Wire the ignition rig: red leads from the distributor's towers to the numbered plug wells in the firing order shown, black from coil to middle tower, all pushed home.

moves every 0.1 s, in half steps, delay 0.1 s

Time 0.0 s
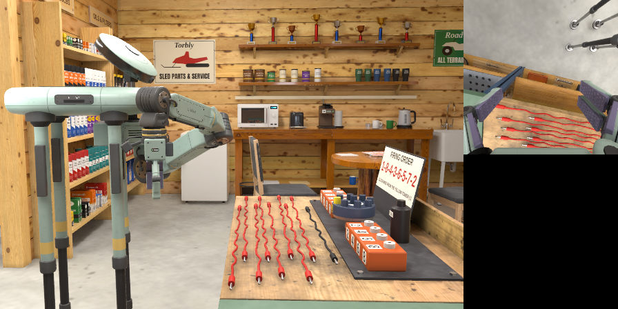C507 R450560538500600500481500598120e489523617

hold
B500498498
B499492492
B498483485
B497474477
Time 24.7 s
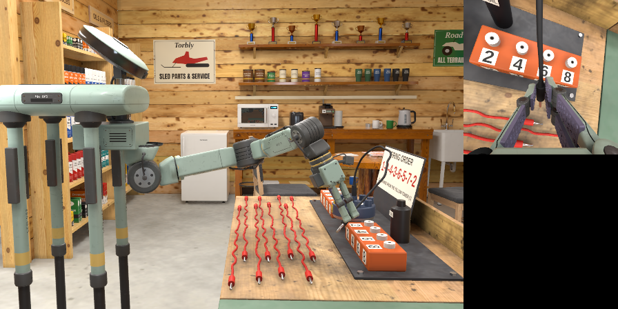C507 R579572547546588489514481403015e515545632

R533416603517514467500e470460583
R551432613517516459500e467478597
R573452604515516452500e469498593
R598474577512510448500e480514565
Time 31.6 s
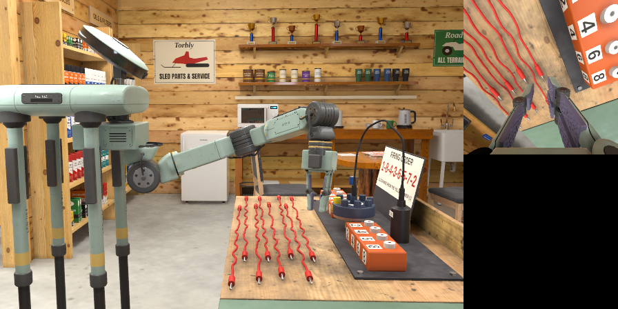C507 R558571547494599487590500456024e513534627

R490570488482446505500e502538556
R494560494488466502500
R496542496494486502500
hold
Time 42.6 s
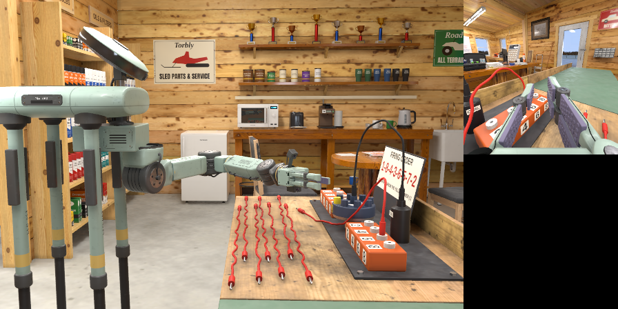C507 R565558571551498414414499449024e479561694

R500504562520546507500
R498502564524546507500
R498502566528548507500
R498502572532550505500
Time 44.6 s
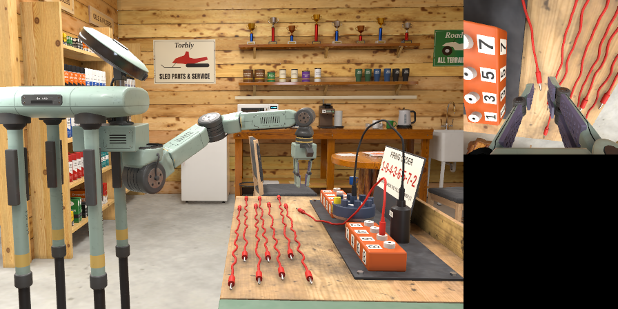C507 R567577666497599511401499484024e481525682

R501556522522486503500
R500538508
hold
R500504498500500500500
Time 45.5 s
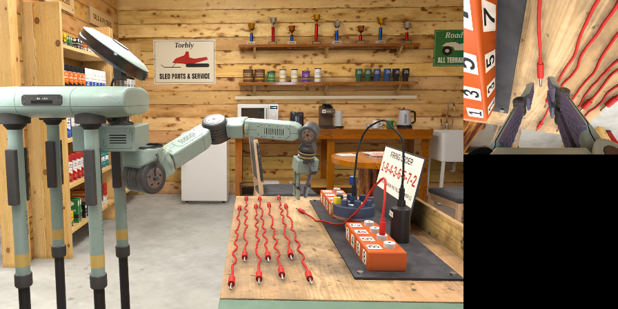C507 R568589670493597525403500474024e485527680

R504558486
R500534498
R498522502
R500512500
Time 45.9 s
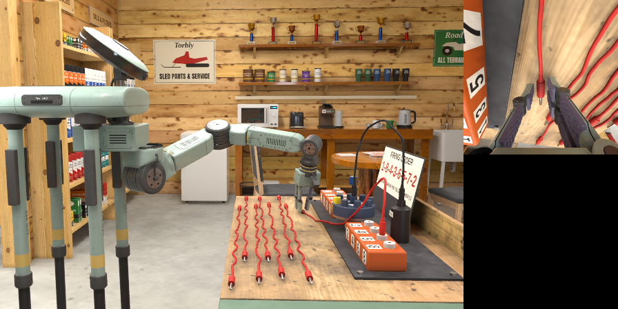C507 R569600667493596525404500473024e488532680

hold
hold
R500500500500500500476
hold
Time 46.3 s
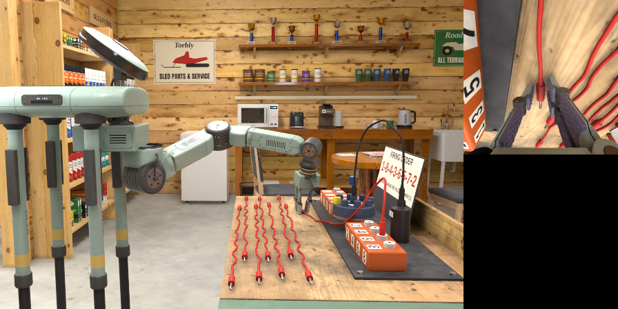C507 R569602667493597525404500474024e488533680

hold
hold
hold
hold
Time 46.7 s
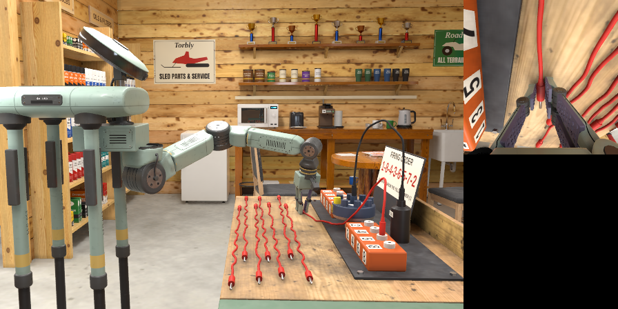C507 R569602667493597525404500473015e488533680

hold
R500482500
R502456498
R504438496488504496500
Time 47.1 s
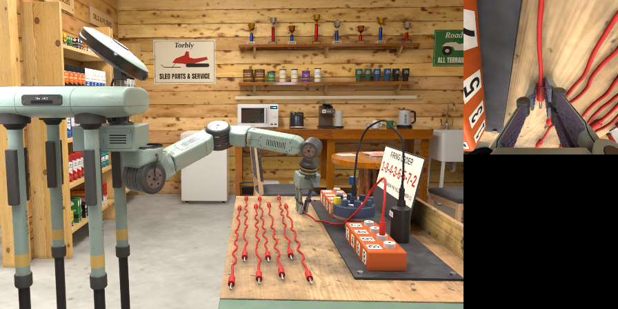C507 R569601667493597525404500474015e488533680

R506438494470510493500
R508442496452518489500
R510450492442522490500
R512452488436522490500
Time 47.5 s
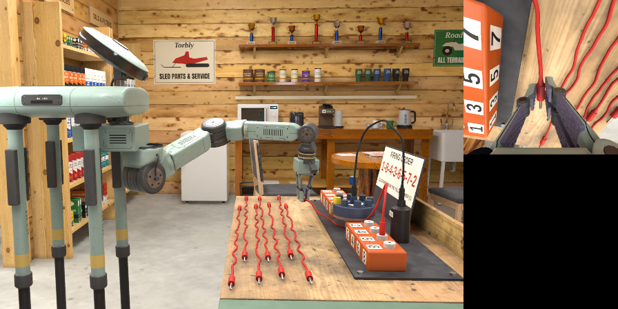C507 R570588666498600508402500480015e483531683

R514454486434520492500
R516454486434518496500
R520454483432516498500
R527450477432510498500
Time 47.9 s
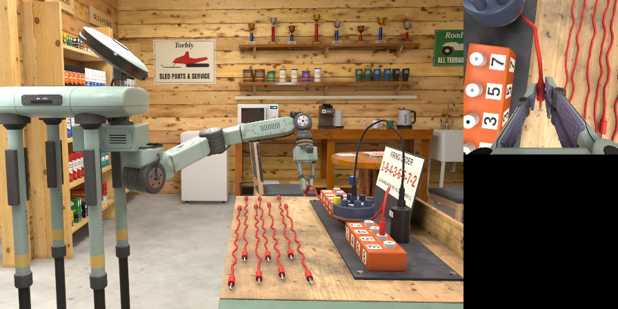C507 R572578664502593463400500495015e483540688

R537446473432502498500
R555442460438488498500
R578442446448470496500
R594446427460462495500
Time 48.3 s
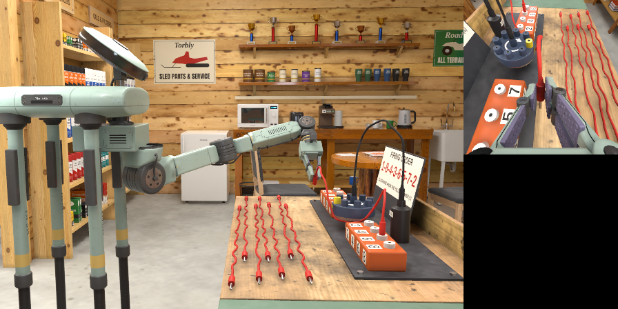C507 R580567658503565424400500496015e494548679

R601456413468464495500
R597480395470468493500
R585502383470470491500
R569512386470470489500
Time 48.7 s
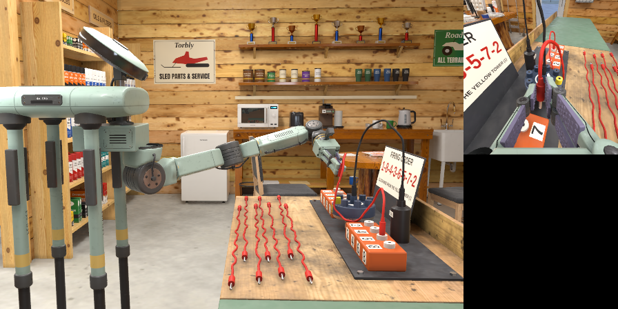C507 R599559641524544414404500473015e499552674

R557512394476470489500e483560525
R544508417484476492500e490534512
R532506433e504512492
R521506457e512504488
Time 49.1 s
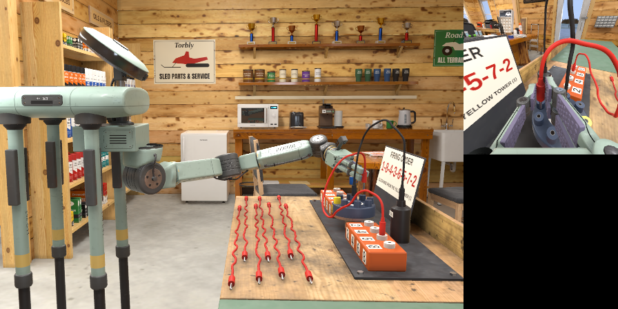C507 R610560622541528413410500457015e497563677

R509504480500498500500e508500492
Re502502500
hold
hold
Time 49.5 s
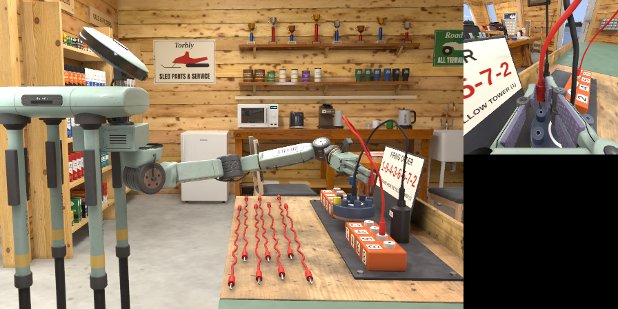C507 R614561615545526414411500454015e498564675

hold
hold
R500508498
R500518498
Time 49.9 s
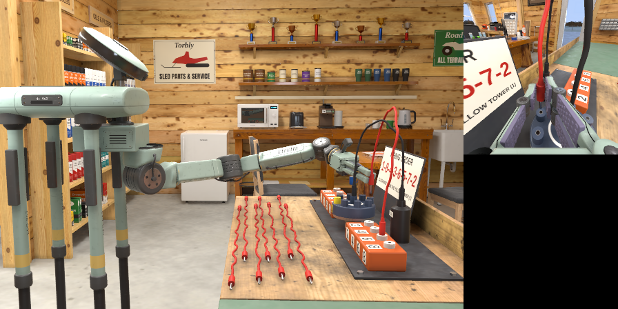C507 R614561615545526414411500454015e498564675

R500526498
R500530500
R498534500
R500542500
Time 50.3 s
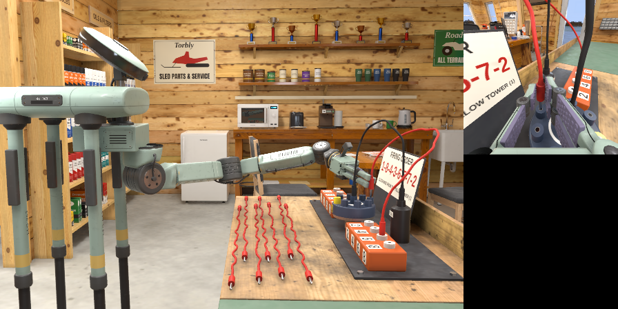C507 R614565615545526414411500453015e498566676

R502542498
R502542498
R502548498
R502554498
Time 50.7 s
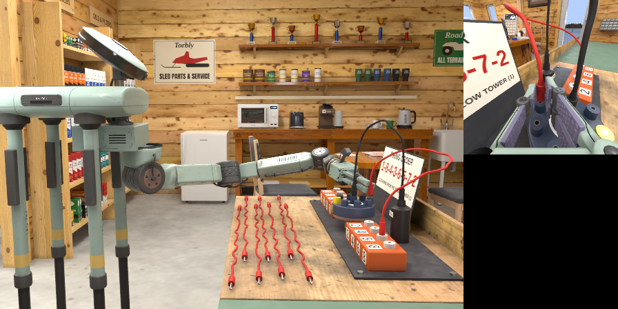C507 R614570615545524414412500453015e497571676

R502540498
R502542498
R502532498
R502520498
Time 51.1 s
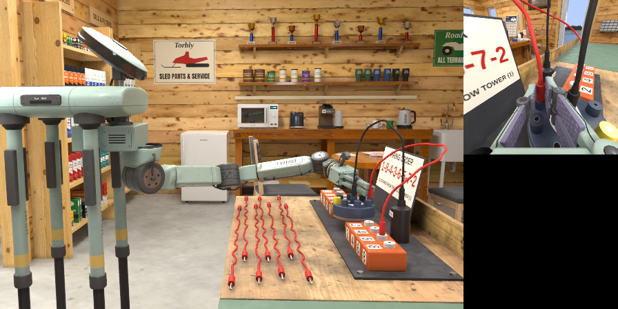C507 R614572615546522414412500453015e497573676

R502508496
R502500496
R502498498
R502498498
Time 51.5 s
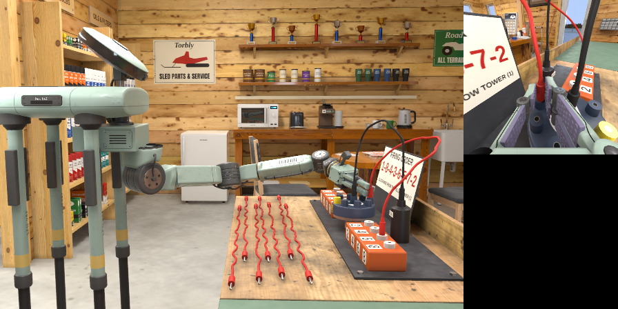C507 R614572615545525414411500453015e497571676

hold
hold
hold
hold
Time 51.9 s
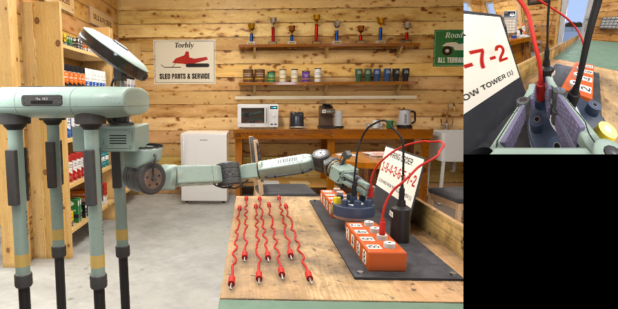C507 R614572615545526414411499454015e497571676

hold
hold
hold
hold
R502498498500500500510
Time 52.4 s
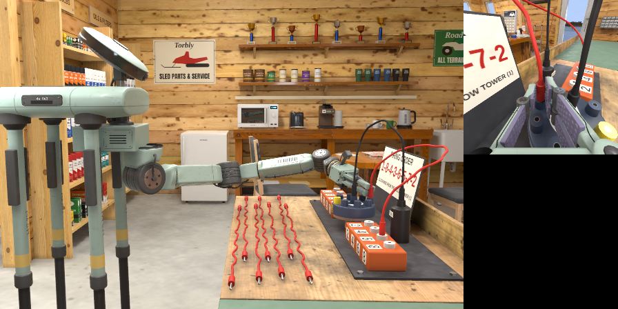C507 R614572615545526414411499454015e498570676

R502498498500500500509
hold
hold
hold
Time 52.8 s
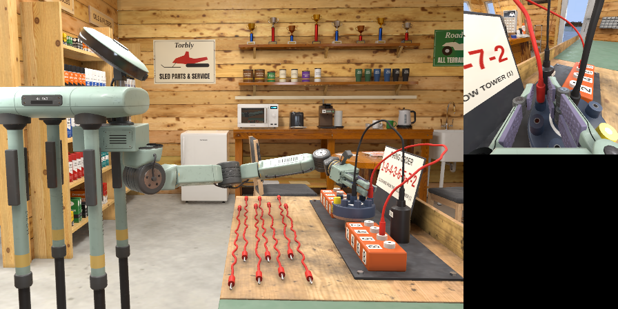C507 R614572615545526414411499454024e498570676

hold
R492496512
R481488535
R468474563504502500500
R456460585508506504500
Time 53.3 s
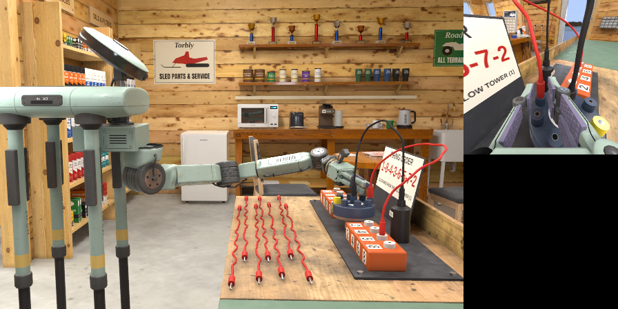C507 R612570619545526415411499454024e496570678

R447448598520514509500
R441440604534524515500
R433442602547530519500
R421456602557528520500
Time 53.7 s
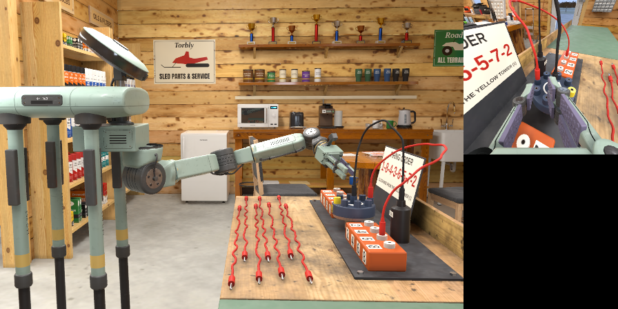C507 R601560640532544416407500464024e493558682

R411476605561524518500
R405488605563520516500
R403502605565518516500
R403512601564520514500
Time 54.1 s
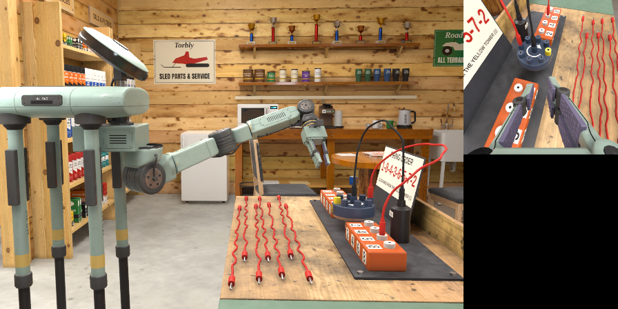C507 R585555658516574435402501478024e492539678

R405526599566524510500e433448540
R413540591566526508500e423452542
R426560576564522506500
R440582566566520504500
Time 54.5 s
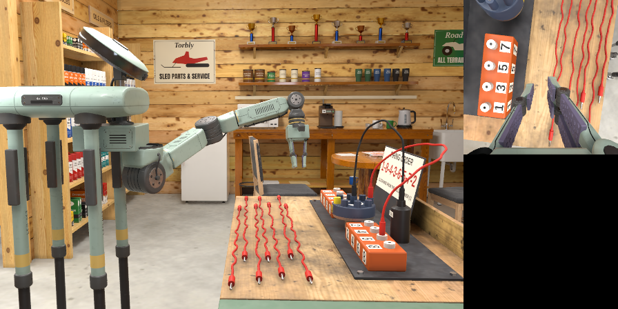C507 R564561680502598479400501495024e479528686

R457592549562516502500e447496530
R471598533556512500500e467512525
R486584516540508499500e486518516
R494564508522504499500
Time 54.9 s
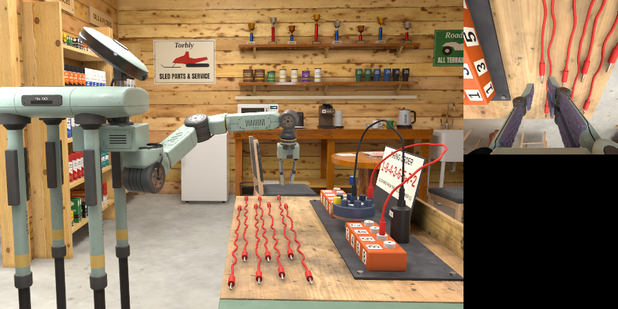C507 R556580689501598520400500505024e467527693

R498542502
hold
hold
hold
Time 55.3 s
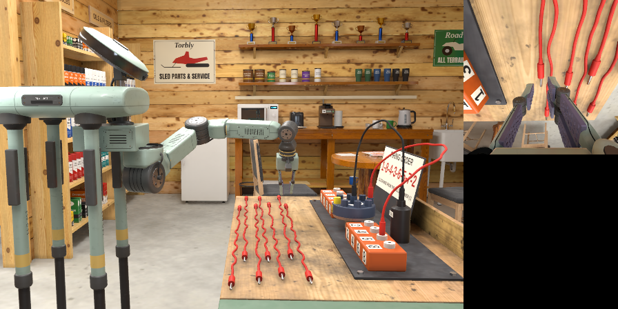C507 R556588690501597526400500506024e467529694

hold
R508536488495498522500
R511568478491494542500
R509572480493496536500
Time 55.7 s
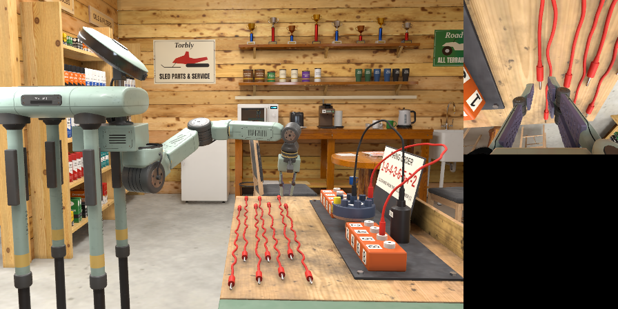C507 R556592688492597524401491506024e470531693

R500548492
R492524500
R494516500
R498512500
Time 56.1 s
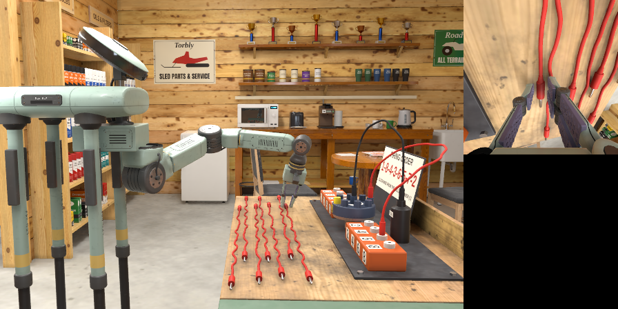C507 R556601687481596522402479504024e479537689

hold
hold
hold
R500502500500500500476
hold
